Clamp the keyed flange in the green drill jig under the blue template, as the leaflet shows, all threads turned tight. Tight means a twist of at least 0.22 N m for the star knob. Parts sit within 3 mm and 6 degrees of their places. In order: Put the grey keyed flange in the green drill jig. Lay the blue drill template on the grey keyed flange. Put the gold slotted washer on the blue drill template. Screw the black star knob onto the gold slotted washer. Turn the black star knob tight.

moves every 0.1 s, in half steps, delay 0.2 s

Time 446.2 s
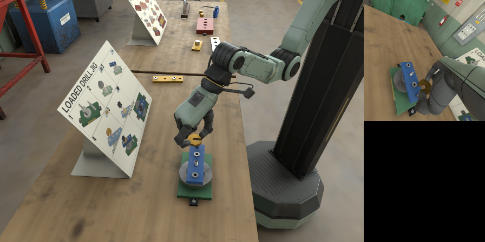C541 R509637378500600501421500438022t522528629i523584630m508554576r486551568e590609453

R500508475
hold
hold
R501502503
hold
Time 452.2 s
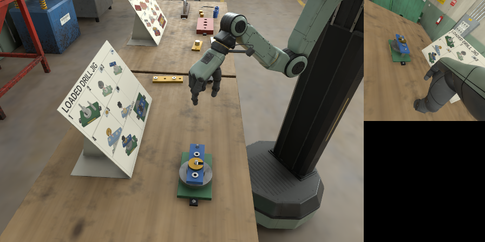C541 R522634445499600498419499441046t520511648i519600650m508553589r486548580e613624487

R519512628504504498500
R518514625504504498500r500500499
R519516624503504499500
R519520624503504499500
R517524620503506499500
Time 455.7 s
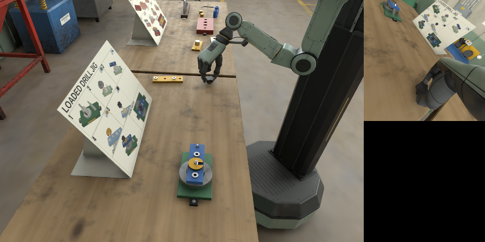C541 R532655508500600500415500447022t519526649i520581650m508553582r486549573e628626493

R494446469501492498500
R490438444500484500500m500501497r500501497
R485442418500478500500
R484450399498472499500
R484460387498470499500r500502499
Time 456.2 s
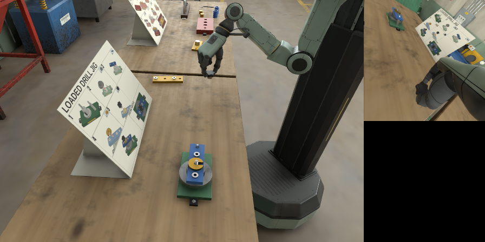C541 R530641496500600501421500438022t519526649i520581650m508554577r486550569e622625495

R481468383497468501500
R481474383497468501500
R481476383497468501500
R482480382498468499500
R480484381498468499500
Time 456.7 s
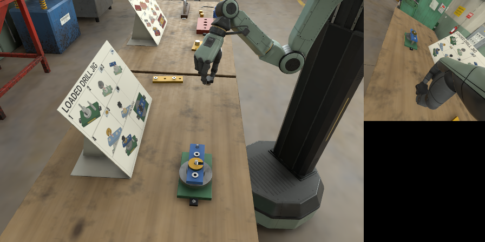C541 R525632462500600501445501416022t519526649i520581650m508554576r486552568e609623492

R480486381497468501500
R480488381496468500500
R480490381496466500500
R481490379497466501500
R480492381497468501500
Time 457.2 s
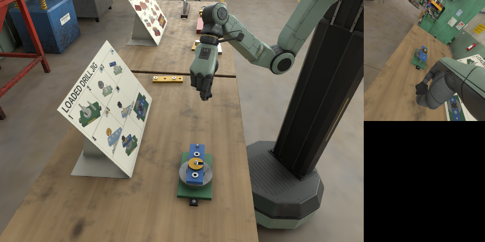C541 R520629432500600501471501404022t519526649i520581650m508554576r486552568e593618481

R480496381497468501500
R480498381497468501500
R482498382497468501500
R483500384496470502500
R483504389496470502500
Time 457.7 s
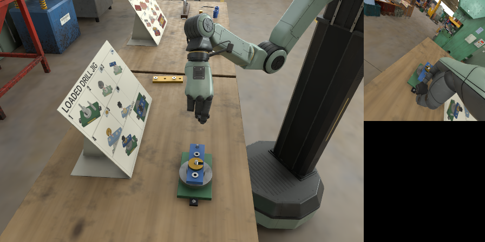C541 R515628399501600501502501400022t519526649i520581650m508554576r486552568e578607465

R484506399497472501500
R485508409497476501500
R486510423497480501500
R490512441497484501500
R494510462498490503500
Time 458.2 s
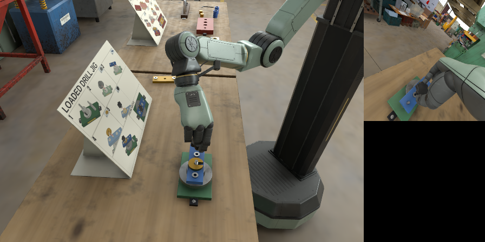C541 R511630373501600501526500403022t519526649i520581650m508554576r486552568e567590448

R497504485
hold
R499500502
hold
hold
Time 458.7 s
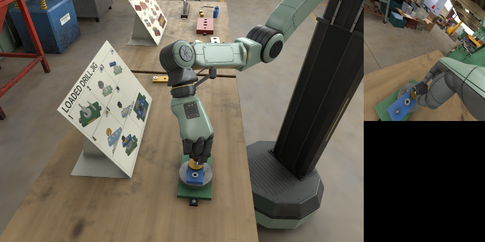C541 R511631368500600500530500405022t519526649i520581650m508554576r486552568e566586445

hold
R498500499
hold
hold
R500500500
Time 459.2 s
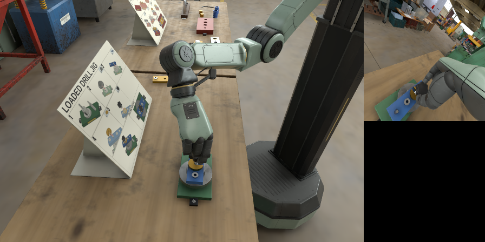C541 R510631368500600500530500405022t519526649i520581650m508554576r486552568e565586445

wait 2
R502504501
R502510501
R500514500502500501500
R500512500
R500510500t503516497i502486497m500500499
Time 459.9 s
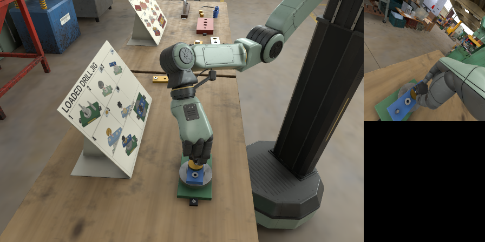C541 R510633368499600501530501405022t519526649i520581650m508554576r486552568e566586445

R500508500500506500500
R498504499500530500500
R498506499500554500500
R498506499500568500500
R500506500500572500500
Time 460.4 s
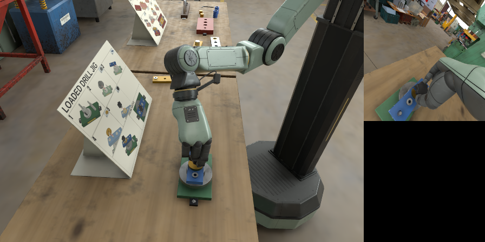C541 R510634368499600501510501400023t521526649i520581650m508554575r486552568e570592447

R500506500500574500500
R498506499500574500500
R500506500501572503500
R500506500501572503500
R498504499502562501500
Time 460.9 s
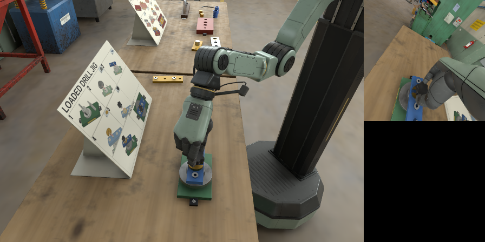C541 R510634368500600501439500421022t520526649i520581650m508554575r486552568e584603450

R500504500502532501500
hold
R500504500500502500500
hold
hold
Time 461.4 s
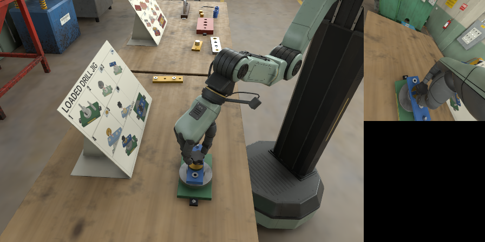C541 R510634368500600501423500436022t520526649i520581650m508554575r486552568e587605448

Rt501510498i501492498
R499504502t500502500i500499500
R500504521500498500500t500499500i500501500
R500504544500496500500
R509504553500494500500t500498500i500498500
R525504549500494500500t500498500i500496499
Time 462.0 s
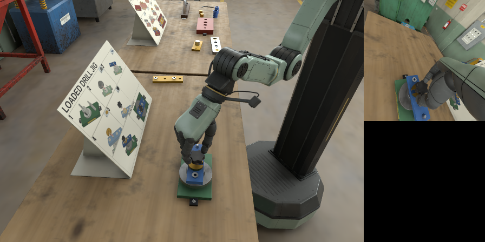C541 R510634372500600500424500435026t520526649i519588651m508554575r486552568e588607451

R539504536501494498500t500495500i501496499
R548504521501492498500t500493500i501500499m500499506r500498505
R551502499501492498500t500494500i502501499m500498509r500499506
R552504477501490498500t500497500i501503499m500498509r500499506
R538506462502490497500i501507500m500500507r500499506
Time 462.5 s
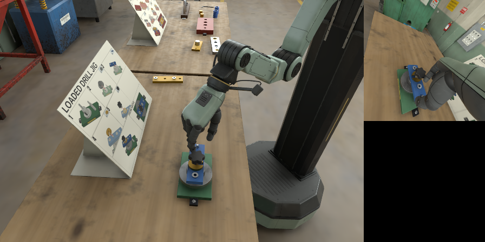C541 R517634382499600499427499432032t520519649i519588649m508552581r486551572e595613458

R519506455502490497500t500501500i501510501m500501505r500498505
R496506459501492498500i500512501r500498504
R479504465501494498500i499512501m500500502
R467502477501494498500i498511501r500500502
R459500488500494500500i498508501r500500501
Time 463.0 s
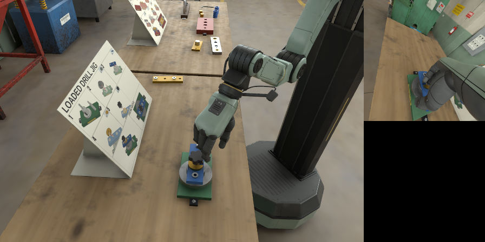C541 R522635371500600500432500426035t520519649i521593649m508552589r486548579e594611454

R454500504499496502500
R458498517497496501500i498501500
R470500529498494499500i499498500
R481500537500494500500i499495499
R498500540500496500500i500495499
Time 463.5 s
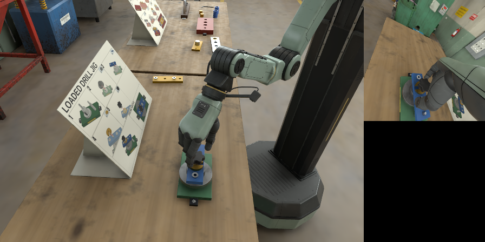C541 R511635373500600500437500423039t520519649i519601650m508552589r486548580e587607453

R513500537500496500500i500494500
R527500529500494500500i501492500
R537500519500494500500i502489500
R546500501501492498500i502487500
R550500480501490498500i502489500
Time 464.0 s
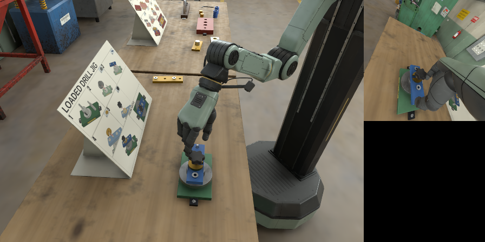C541 R513635383499600500439499421038t520519649i518599650m508552589r486548580e590611459

R540504463501488498500
R520506456503490499500i501503500
R498504460501492498500i500506501
R481502464500494500500i500508501
R469500473500494500500i499510501
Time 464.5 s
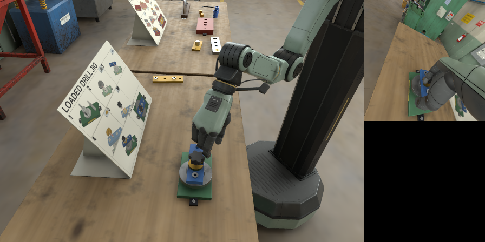C541 R522635375500600500445500416030t520519649i521584649m508552589r486548580e592611456

R459500483500496500500i498511501
R450500499500496500500i497512500
R449502517500496500500i497507500
R462500531i498501500
R478498538499496502500i498498500
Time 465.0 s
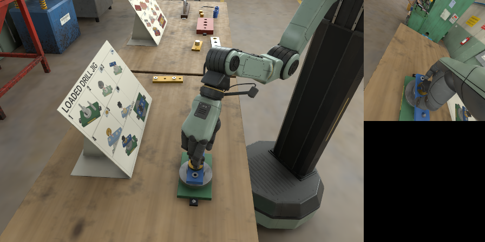C541 R512635372501600501450501413038t520519649i520600650m508552589r486548580e585606453

R497498537499494502500i499495500
R511500536500494500500i500493500
R524500530500494500500i501491500
R537500521500494500500i502489499
R547500502501492498500i502489499
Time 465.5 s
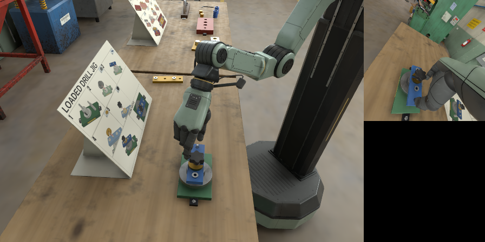C541 R510635382499600500454500411039t520519649i517601650m508552589r486548580e585609459

R552500481501490498500i502493499
R539504464501490498500
R519506458501492498500i500505501
R498504460501492498500i499508502
R484502463i499510502
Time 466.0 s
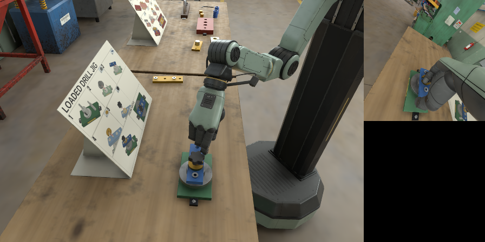C541 R520635378500600500459500409030t520519649i521584648m508552589r486548580e590610458

R469502469500496500500i498512501
R458502481500494500500i498512501
R448502498i497512500
R448502514500498500500i497504500
R463498525499496502500i498499500
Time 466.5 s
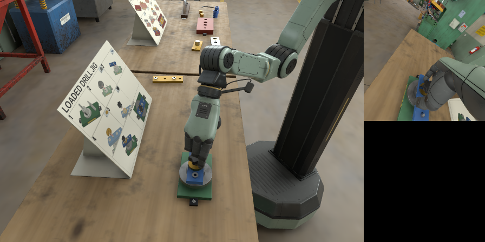C541 R513636372500600500465501406038t520519649i520599650m508552589r486548580e583605453

R478498534499494502500i499496500
R496498535500494500500i500495500
R507500536500494500500i501495500
R522502531500494500500i501492500
R537502524501494498500i502489500
